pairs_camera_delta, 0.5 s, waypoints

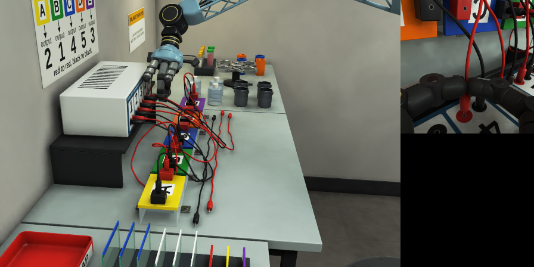R -122 -109 1292, -13 95 -27, -2 -27 -96, 0, tips 0 -13 157, 30 125 157, 0 8 159, -30 124 157. Base. Camera 550, 2 -92 -39

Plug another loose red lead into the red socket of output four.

position x=-2 y=-12 z=+3 rotation rx=+0.0 ry=+0.0 rz=+0.2 thumb thumb_x=+0 thumb_y=+14 thumb_z=-9 index index_x=+0 index_y=+1 index_z=-1 middle middle_x=+0 middle_y=-22 middle_z=-16 ring ring_x=+0 ring_y=+4 ring_z=-4 | base forward=+0 left=+0 turn_left=+0.0
